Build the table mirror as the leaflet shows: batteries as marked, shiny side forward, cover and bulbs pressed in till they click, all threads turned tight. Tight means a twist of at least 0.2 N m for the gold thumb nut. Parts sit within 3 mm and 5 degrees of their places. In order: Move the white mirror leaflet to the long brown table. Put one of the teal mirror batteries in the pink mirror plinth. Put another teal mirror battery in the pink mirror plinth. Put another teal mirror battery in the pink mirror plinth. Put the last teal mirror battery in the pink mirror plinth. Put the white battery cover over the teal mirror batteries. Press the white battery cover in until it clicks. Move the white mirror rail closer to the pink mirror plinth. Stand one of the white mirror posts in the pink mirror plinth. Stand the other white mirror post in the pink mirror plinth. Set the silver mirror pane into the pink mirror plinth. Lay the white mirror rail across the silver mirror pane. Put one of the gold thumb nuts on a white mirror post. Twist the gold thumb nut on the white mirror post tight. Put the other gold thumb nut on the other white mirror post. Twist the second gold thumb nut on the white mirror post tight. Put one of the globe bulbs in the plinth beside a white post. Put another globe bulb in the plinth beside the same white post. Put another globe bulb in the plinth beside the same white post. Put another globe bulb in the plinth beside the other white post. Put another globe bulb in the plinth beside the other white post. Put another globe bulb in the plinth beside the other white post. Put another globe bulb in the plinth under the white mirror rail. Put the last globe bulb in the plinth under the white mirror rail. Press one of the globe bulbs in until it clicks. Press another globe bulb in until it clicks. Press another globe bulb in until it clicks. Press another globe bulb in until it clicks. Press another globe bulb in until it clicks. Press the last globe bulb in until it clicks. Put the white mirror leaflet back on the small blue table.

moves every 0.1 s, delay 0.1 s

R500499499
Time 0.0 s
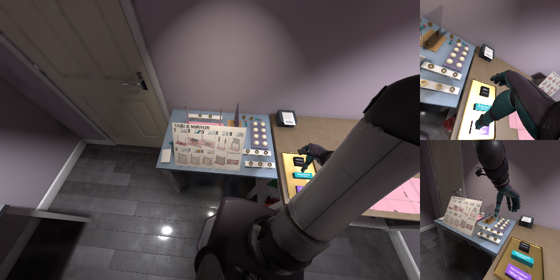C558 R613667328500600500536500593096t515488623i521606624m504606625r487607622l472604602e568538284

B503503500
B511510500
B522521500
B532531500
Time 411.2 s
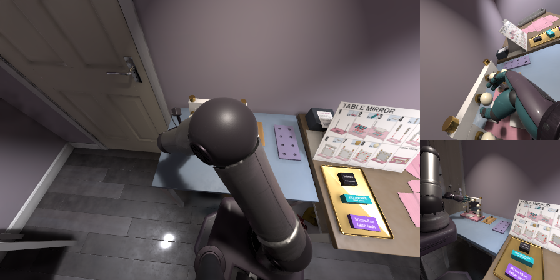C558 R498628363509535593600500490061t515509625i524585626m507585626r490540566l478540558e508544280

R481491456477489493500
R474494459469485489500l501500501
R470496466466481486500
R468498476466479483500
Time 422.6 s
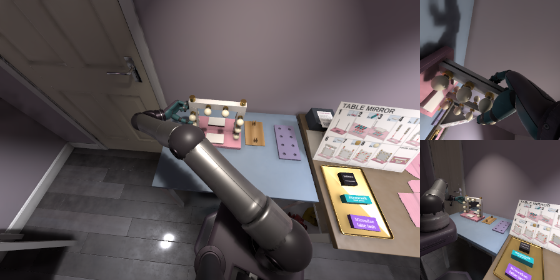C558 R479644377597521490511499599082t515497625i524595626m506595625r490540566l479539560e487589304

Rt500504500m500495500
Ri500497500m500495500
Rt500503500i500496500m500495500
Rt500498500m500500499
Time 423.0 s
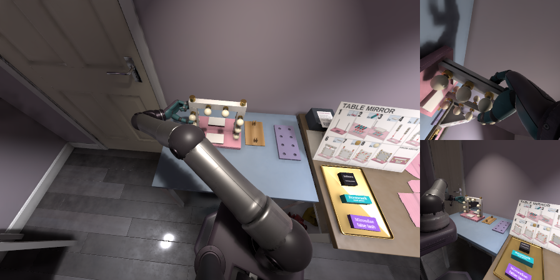C558 R479644377597521490511499599075t515501625i524591626m506590625r490540566l479539560e487589304

Rt500498500i500497500m500501500
R501499498t500506501i500499500m500497500l500500499
Rt501520500i499493500m500490499r500501498l500500498
Rt502533498i499486500m500484498r500500497l501500497
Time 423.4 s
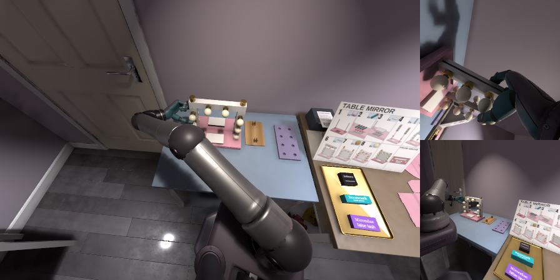C558 R479644377597521490511499599072t514502625i524590626m506590625r490540565l478539559e487589304

Rt503537496i499482500m499481497
Rt503535495i499480499m499480497r500500497l501501497
Rr500500497
Rl501500498
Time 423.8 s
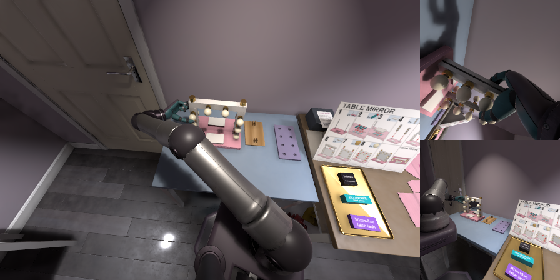C558 R479644377597521490511499599068t514505625i524588626m506588625r490540561l479540555e487589304

Rt504535495r500501497l500500498
Rl500500498
Ri498481499r500501497l500500498
Rt504533496i498482499l500500498
Rt502516500i499491500m500491499r500500499l500500499
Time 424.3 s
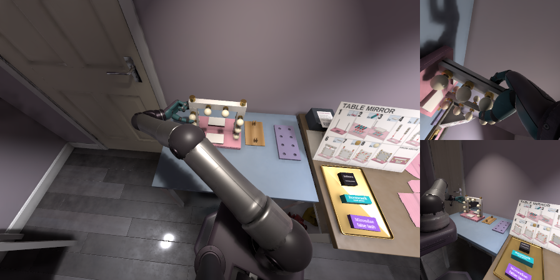C558 R479644377597521490511499599068t514505625i524588626m506588625r490541558l479540553e487589304

R500499499t500499500i501500500m500501500r500500501l500500501
Rt500498500i501502500m500502500
Rt500496500i500504500m500504500
R500499498t501491500i500509500m500511500r500500502l500500502
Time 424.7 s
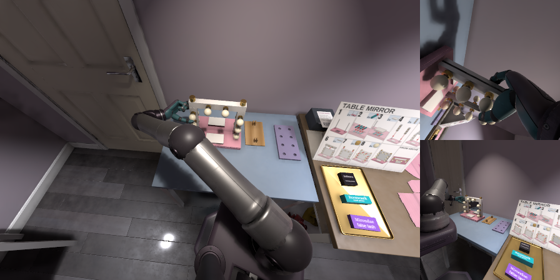C558 R479644377597521490511499599074t513502625i524591626m506591625r490541559l478540553e487589304

Rt501490500i500510500m500511500r500500504l500500503
Rt501494500i500507500m500507500l500500503
Rr500500504l500500503
R498498499r500500502
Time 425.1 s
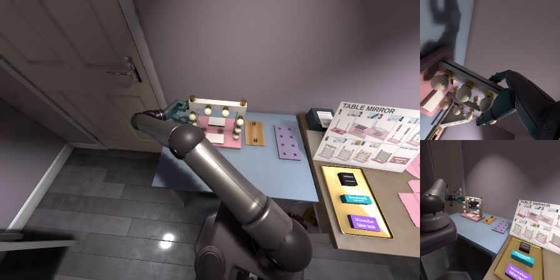C558 R479644377597521490511499599093t515493625i524601626m506601625r490541563l478540557e487589304

R488496500m500499500r500500502l501500502
R476493502r500500502
R468490502500499502500
R466485503500498506500l500500501
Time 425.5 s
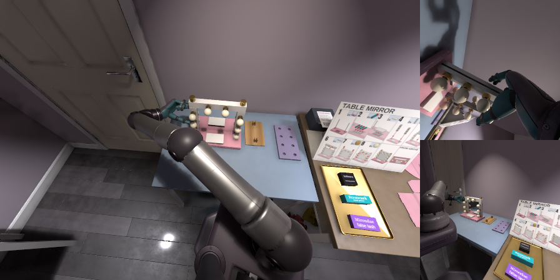C558 R473642378597521490511499599092t515493625i524601626m506600625r490541565l479540559e484596303

R471473502500495517500
R480461503499493529500
R498451505499492538500e539410496
R516448506499493542500
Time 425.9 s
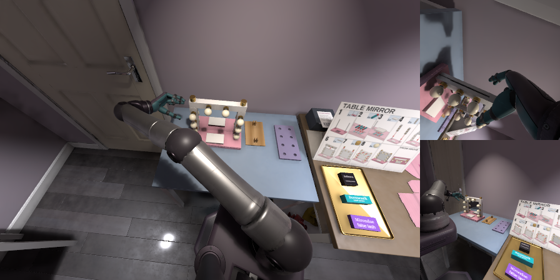C558 R465633380589545496504502600092t515493625i524601626m506600625r490541566l478539559e488584302

R536448505499495545500
R552449502499498547500
R564454496501502549500
R569463489502506549500e598427456
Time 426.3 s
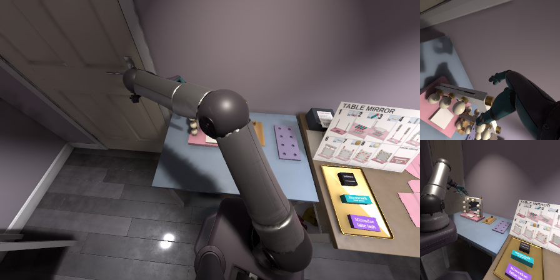C558 R478618382555584498498504600092t515493625i524601626m506600625r490541566l478539559e517551298

R565479483504509546500
R558496479505511541500
R543511481504509531500
R529521486503507520500
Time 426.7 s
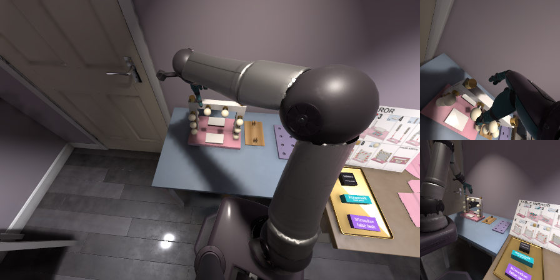C558 R495616377510600499508500600092t515493625i524601626m506600625r490541566l478539559e540535282

R515526491502504511500
R507528496
R503527497
R502525498t500503500i500498500m500497500
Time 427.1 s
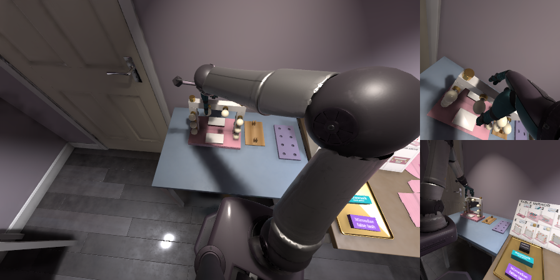C558 R499624375500600501511499599092t515493625i524601626m506600625r490541566l478539559e542534280

R501519498t500504500i500496500m500495500
R501511499t500504500m500495500
Rt500503500i500497500m500495500
R501501499t500504500i500497500m500495500
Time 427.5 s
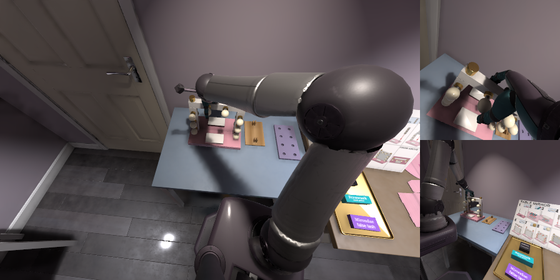C558 R499630375500600501511499599082t515498625i524596626m506595625r490541566l478539559e542535282

Rm500495500
Rt500503500i500497500m500495500
Rt500503500i500497500m500495500
Rt500499500m500501500
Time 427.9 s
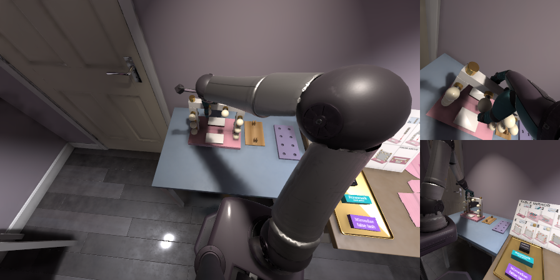C558 R499630375500600501511499599075t515501625i524593626m506590625r490541566l478539559e542535282

Rt500498500i500497500m500501500
hold
Ri500497500
Rt500503500i500501500m500498500
Rt501514500i499496500m500493499r500500499l501500499
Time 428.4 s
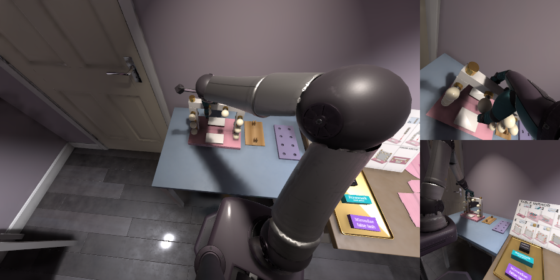C558 R499630375500600501511499599076t515500625i524590626m506591625r490541566l478539559e542535282

Rt501527499i499489500m500487498r500500497l501500497
Rt502536496i499482499m500482497
Rt502534497r500500497
R501499499500500500500t502535495i499479499m499479497r500500497l500500498
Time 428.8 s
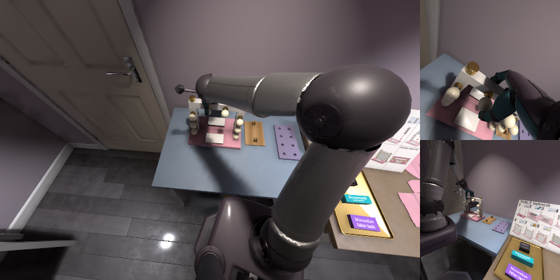C558 R499630375500600500511500599068t515506625i524589626m507589625r490541563l479540557e542535282

Rl500500498
Rt502536494r500500497l500501498
R500499498i499481498r500500497l500501498
Rt502534495i499482499m500481497
Rt500517499i499491500m500491499r500500499
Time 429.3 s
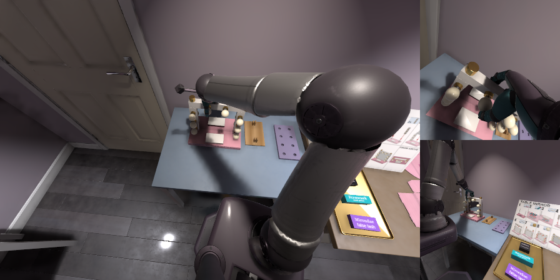C558 R499630375500600500511500599068t515505625i524588626m506588625r490541559l479541554e542535282

R500498498t500499500i500500501m500500501r500500502l500499501
Rt500498500i500502500m500502500r500500502
Rt500496500i500504500m500504500
Rt500490500i500508500m500511499r500500502l500500502
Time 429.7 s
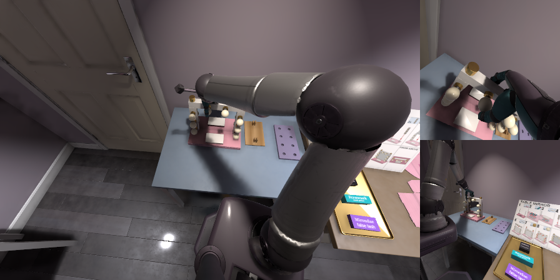C558 R499630375500600500511500599073t515503625i524591626m506591626r490540560l478540554e542535282

Ri500511500m500511500r500500503l501500503
Ri500507500m500507500r500500504l501500504
Rm500501500l501499503
R504499499i500499500r500500502l500500502
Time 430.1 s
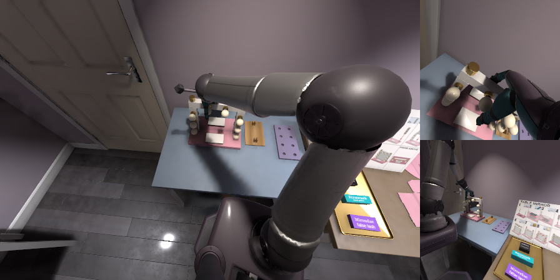C558 R499630375500600500511500599093t515493625i524602626m507601625r490540564l479539558e542535282

R516499497r500500502l500500501
R529499496
R539499494e511493485
R543498494e511493484
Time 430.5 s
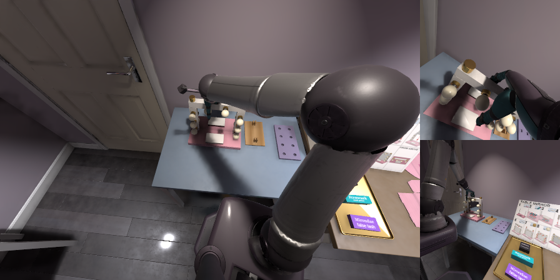C558 R504630375500600500511500599092t515493625i524600626m507601625r490540566l479539559e544533280

R541499494
R535499495t500504500i500496500m500495500
R523500496
R512500497t500504500i500496500m500495500
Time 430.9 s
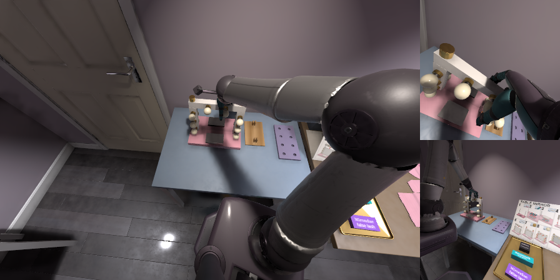C558 R517630373500600500511500599087t515495625i524598626m506598625r490540566l479539559e547532276

Rt500503500i500497500m500495500
Rt500504500i500496500m500495500
Rm500495500
Rt500503500i500497500m500495500
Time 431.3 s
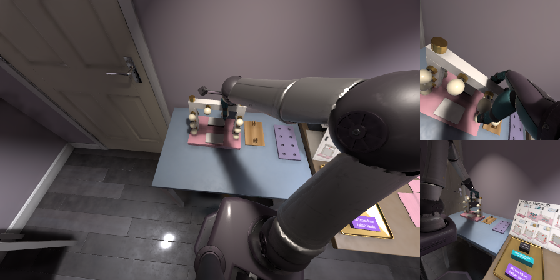C558 R519630373500600500511500599077t515500625i524593626m506592625r490540566l479539559e548532275

Rt500503500i500497500m500495500
Rt500499500i500497500m499500500
Ri500497500m500501500
Rt501500500i500501500m500499500
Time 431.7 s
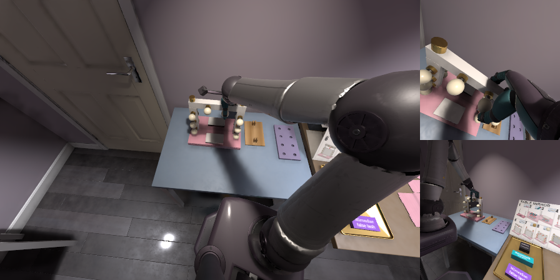C558 R519630373500600500511500599075t515500625i524590626m506591625r490540566l479539559e548532275

Rt501511500i500497500m500494499r500500499l500500499
Rt501524499i499490500m500488498r500500497l500500498
Rt501536496i499483499m500482497l500500497
Rt502535496i499482499m500481497r500500497
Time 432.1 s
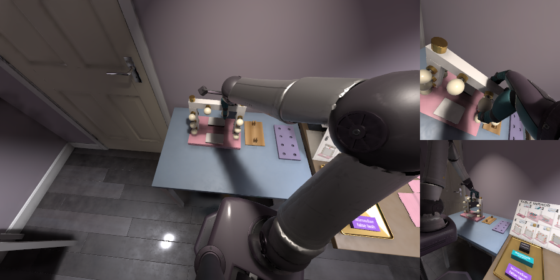C558 R519630373500600500511500599070t515505625i524590626m506589625r491540564l479539558e548532275

Rt502536495i499479499m499478497r500500497l501501498
Rt502536494l501501498
Rt502537494r499500497l501501498
Rr499500497l500500498
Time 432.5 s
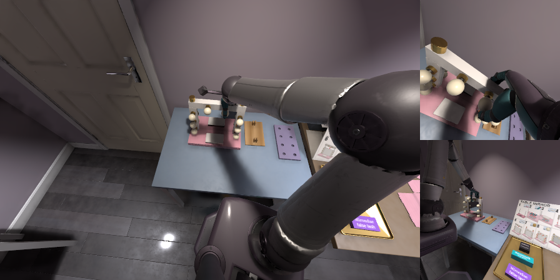C558 R519630373500600500511500599068t515505625i524588626m506588625r491540561l479540555e548532275

Rm500479496l500500498
Rt501530496i499484499m500483497
Rt500511500i500494500m500493499r500501500l501500500
R500498499t500499500i500501500m500501500r500500501l500500501
Rt500497500i500503500m500503500
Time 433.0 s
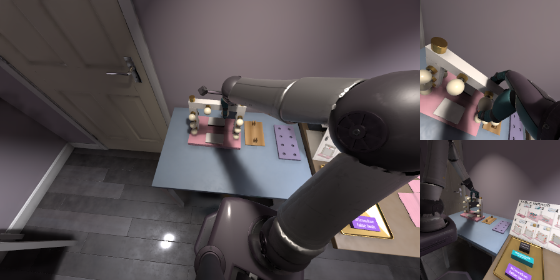C558 R519630373500600500511500599069t515505625i524589626m506589625r490541559l479540553e548532275

Rt500496500i500505500m500505500
Rt500489500i500508501m500512500r500500502l501499502
R501499499i500509500m500510500r500500504l501498503
Rt500494500m500506500r500500504
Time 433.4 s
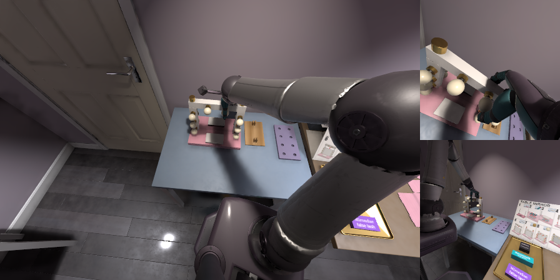C558 R518630373500600500511500599087t515496625i524597626m506598626r490540561l479540555e548532275

Rr500501503l500499502
R501494498t500501500m500499500r500500502l500500502
R501482498r500500502
R501471499500500501500r500500502
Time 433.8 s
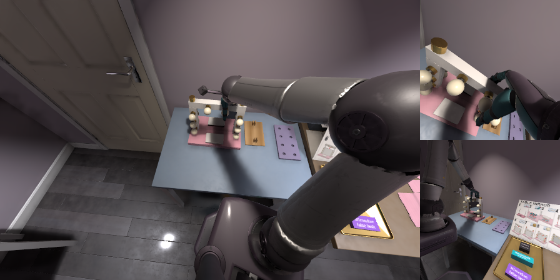C558 R519629373500600500511500599092t515493625i524601626m506601625r490540565l479538558e548531274

R503463501501501504500l500501501
R506465504501503510500
R510473509502506519500
R514482512504508526500e522500494
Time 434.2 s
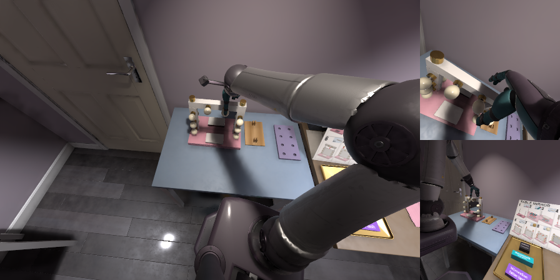C558 R519618374494600501513500599092t515493624i524601626m506600625r490540566l478539559e551530270

R517489513505510529500e531503498
R518493512505510529500e542506501
R520496511506510530500e552510503
R522497509508511531500e561514502
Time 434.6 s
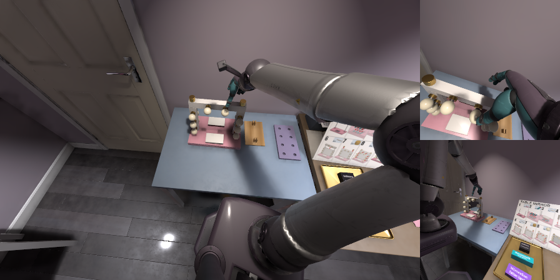C558 R523614379463593508524501597092t515493624i524601626m506600625r490540566l478539559e563531270

R530502506511514535500e573521498
R537506501513516538500
R549516490515515538500
R557524479515513535500e595554480
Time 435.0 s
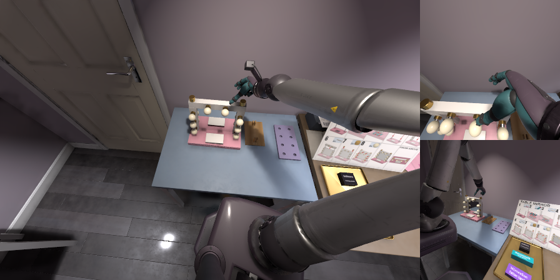C558 R531615382433570526538502593092t515493624i524601626m506600625r490540566l478539559e588540269

R557529471512507528500e596568472
R548530469509499520500e593585466
R534527475506493512500e583597467
R522524482504490507500
